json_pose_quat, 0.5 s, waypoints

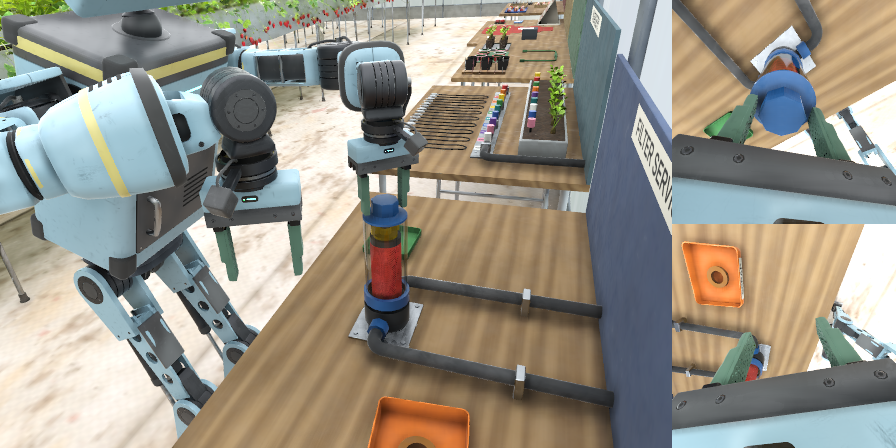R 474 -324 317, 1 0 -100, -91 -41 0, 72. L 543 -23 270, 0 0 -100, -76 -65 0, 60. Base. Camera 764 -761 648, -35 81 -47, 93 36 -7
{"right": {"position": [0.474, -0.324, 0.317], "rotation": [0.001, -0.839, 0.544, -0.003], "gripper": 0.072}, "left": {"position": [0.543, -0.023, 0.270], "rotation": [0.001, -0.907, 0.421, 0.003], "gripper": 0.060}, "base": [0.000, 0.000, 0.000]}

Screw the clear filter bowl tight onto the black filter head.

{"right": {"position": [0.473, -0.324, 0.317]}, "left": {"position": [0.542, -0.023, 0.271], "rotation": [0.003, -0.999, -0.037, 0.003]}}
